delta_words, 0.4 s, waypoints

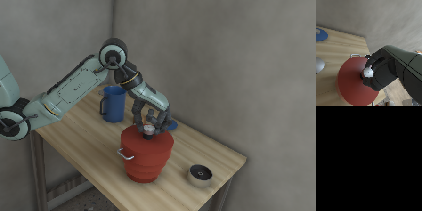R 28 407 676, 0 100 0, 99 0 12, 29, tips 19 32 148, 32 81 150, 7 80 148, -14 51 67. Base. Camera 589, 6 43 90, 99 -14 0

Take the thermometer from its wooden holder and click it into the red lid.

R up 1 tipaway 0 open 5t500497499i500503500m500503500r500500501 B500500500
